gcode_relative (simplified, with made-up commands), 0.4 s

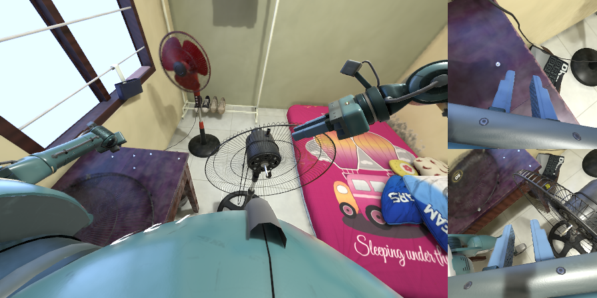R 420 -114 1137, 7 72 -69, 93 -29 -21, 24. L 496 644 840, 38 49 -78, 78 -62 -1, 23. Base. Head 11 49. Camera 106 16 1396, 65 13 -75, 20 -98 0

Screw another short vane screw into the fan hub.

T1 G91 G1 X-1.5 Y0.6 Z1.3 A1.5 B-11.0 C14.4 S23.8
T2 G91 G1 X-11.1 Y48.6 Z-46.6 A0.4 B-0.5 C5.6 S23.0
